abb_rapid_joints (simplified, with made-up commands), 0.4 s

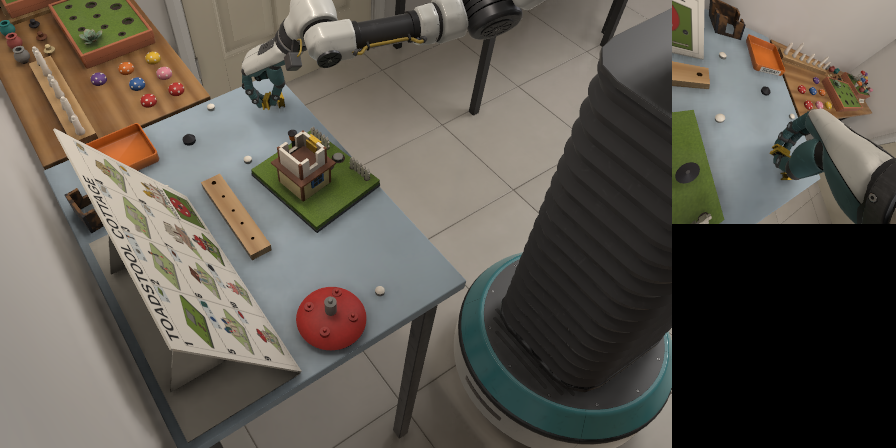R joints 27 32 63 10 -60 32, 528 -561 863, 0 0 -100, 75 -66 0, 8, tips 15 35 124, 23 58 126, 6 58 125, -10 42 57, -22 41 52. Torso joints 402. Base. Camera 891 305 1684, -31 -51 -80, -85 53 -2
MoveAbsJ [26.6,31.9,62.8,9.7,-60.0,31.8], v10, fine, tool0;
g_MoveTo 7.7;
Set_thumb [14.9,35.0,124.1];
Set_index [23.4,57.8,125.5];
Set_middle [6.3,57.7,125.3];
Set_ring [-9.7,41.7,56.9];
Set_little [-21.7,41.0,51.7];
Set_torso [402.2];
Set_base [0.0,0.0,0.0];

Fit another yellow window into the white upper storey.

MoveAbsJ [28.5,22.7,76.8,-7.0,-81.7,48.3], v300, fine, tool0;
g_MoveTo 0.0;
Set_thumb [17.8,57.6,115.2];
Set_index [21.8,45.7,120.6];
Set_middle [5.5,45.9,119.5];
Set_ring [-10.7,42.6,55.9];
Set_little [-21.4,41.1,51.6];
